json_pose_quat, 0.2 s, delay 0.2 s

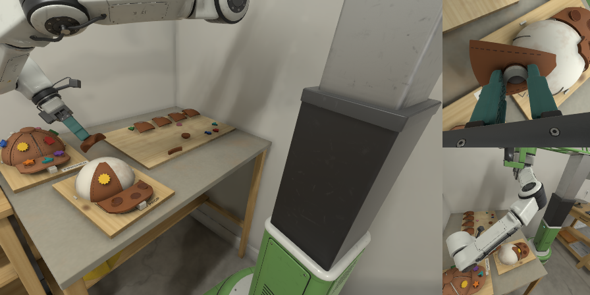R 521 359 980, -41 -46 -79, -91 11 41, 28. Base. Camera -220 407 1304, 68 -56 -47, -60 -80 8
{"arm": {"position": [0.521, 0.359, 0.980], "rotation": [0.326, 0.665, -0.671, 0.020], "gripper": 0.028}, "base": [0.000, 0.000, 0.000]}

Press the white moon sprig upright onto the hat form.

{"arm": {"position": [0.475, 0.387, 0.980], "rotation": [0.373, 0.813, -0.439, -0.085], "gripper": 0.001}, "base": [0.000, 0.000, -0.001]}
